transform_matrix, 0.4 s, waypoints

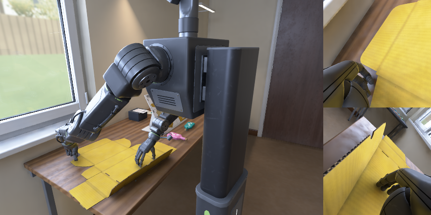R 294 -25 13, 6 2 -100, 10 100 2, 78, tips 12 -6 104, 18 85 105, 5 85 105, -11 86 102, -23 84 88. L 608 188 2, -18 1 -98, -89 43 17, 31, tips 12 -9 91, 13 -69 91, 5 -37 62, -8 -33 56, -18 -33 50. Base. Camera -310 551 552, 63 -72 -29, -76 -65 -1
right matrix: -0.994 0.095 0.060 0.294 0.096 0.995 0.015 -0.025 -0.058 0.021 -0.998 0.013; gripper: 0.078; thumb: 0.012 -0.006 0.104; index: 0.018 0.085 0.105; middle: 0.005 0.085 0.105; ring: -0.011 0.086 0.102; little: -0.023 0.084 0.088
left matrix: -0.420 -0.889 -0.182 0.608 -0.905 0.425 0.009 0.188 0.069 0.169 -0.983 0.002; gripper: 0.031; thumb: 0.012 -0.009 0.091; index: 0.013 -0.069 0.091; middle: 0.005 -0.037 0.062; ring: -0.008 -0.033 0.056; little: -0.018 -0.033 0.050
base: 0.000 0.000 0.000

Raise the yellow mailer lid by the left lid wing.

right matrix: -0.994 0.099 0.049 0.295 0.098 0.995 -0.032 -0.028 -0.052 -0.027 -0.998 0.001; gripper: 0.063; thumb: 0.014 -0.003 0.105; middle: 0.002 0.079 0.108; little: -0.024 0.086 0.087
left matrix: -0.417 -0.886 -0.204 0.597 -0.906 0.422 0.020 0.186 0.068 0.193 -0.979 0.009; index: 0.013 -0.070 0.092; middle: 0.006 -0.037 0.062; ring: -0.008 -0.033 0.055; little: -0.017 -0.032 0.050
